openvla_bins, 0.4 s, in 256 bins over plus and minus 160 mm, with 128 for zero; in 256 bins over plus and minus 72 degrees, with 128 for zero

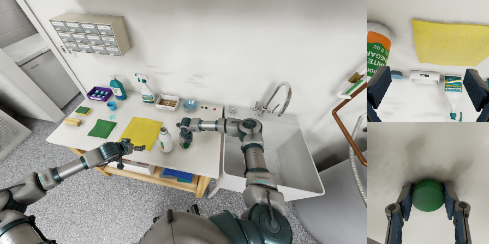R 16 153 945, 0 63 78, 83 -44 36, 42. L -270 133 805, 20 4 98, -96 -18 20, 96. Base. Head -16 51. Camera 1706, 0 -63 -78

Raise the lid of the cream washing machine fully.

127 125 123 128 128 128 179 111 134 125 108 117 71 255 128 128 128 128 128
